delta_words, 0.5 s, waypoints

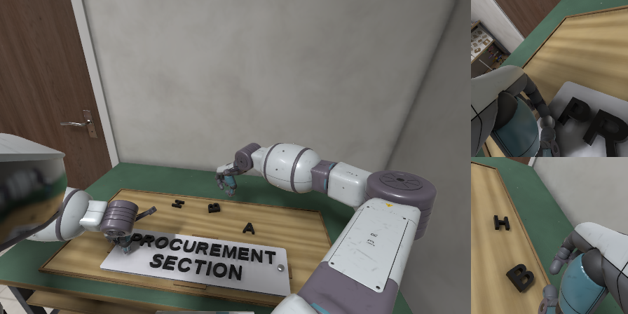R -18 569 772, -1 100 0, -58 0 81, 9, tips 24 37 134, 26 79 136, 9 54 93. L -386 670 547, 0 100 0, 80 0 -60, 6, tips 23 -39 133, 26 -76 135, 9 -56 78. Base. Camera 689, 2 46 89, 100 -5 0

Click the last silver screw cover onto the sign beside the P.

R right 0t500499500i500500500m500500500 L left 4 down 1 close 6t503484493i503515492m500500500 B500500500
